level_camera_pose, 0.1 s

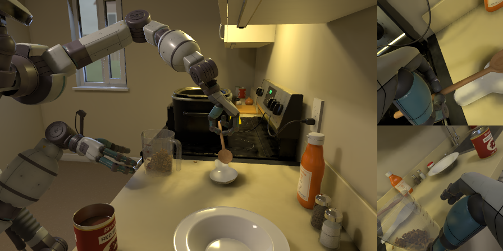R -207 328 802, 87 39 31, 33 0 -94, 119, tips 21 -14 151, 30 129 154, 6 130 154. L 128 286 936, -19 98 5, -98 -19 2, 0, tips 26 -44 134, 27 -68 135, 9 -55 79. Camera 393, 0 26 97, 100 0 0
R448582450587539531533500406119t500500500i500500500m500500500 L532571484481598505402481502000t500500500i500500500m500500500

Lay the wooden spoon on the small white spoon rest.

R448582451t500500501i500499500 L532579486483599504402483504000t502484493i504519486m500500501
